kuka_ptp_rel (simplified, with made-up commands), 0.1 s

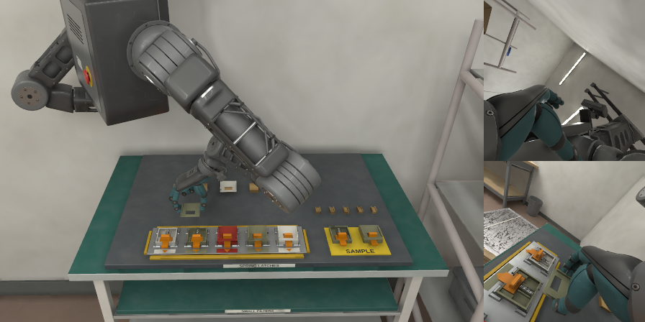R joints 36 44 -97 122 69 -63 -76, 115 -80 93, 0 0 -100, -87 49 0, 51, tips 15 13 124, 24 79 126, 7 79 125, -10 43 56. L joints -54 13 -7 138 155 -81 13, 146 147 518, -40 -20 90, -79 57 -22, 96, tips 15 12 123, 21 -106 124, 4 -106 125, -13 -107 122. Torso joints 567. Base. Camera -231 -990 873, 42 73 -54, 87 -50 0

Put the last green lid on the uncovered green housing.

R: PTP_REL {A1 -0.34, A2 3.11, A3 -0.35, A4 0.70, A5 0.28, A6 0.98, A7 -2.46}
R: GRIP(35.9)
